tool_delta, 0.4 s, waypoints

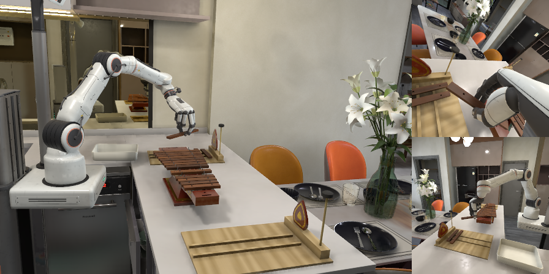R -95 411 1770, 2 100 -1, 80 -2 -60, 19, tips 21 46 176, 33 87 178, 9 87 178, -14 61 80, -31 59 73. Base. Camera 589, 1 24 97, 100 -5 0

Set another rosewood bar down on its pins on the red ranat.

R406549501499498551485t502523492i498489496m499488495r500500500l501499500 B500500500
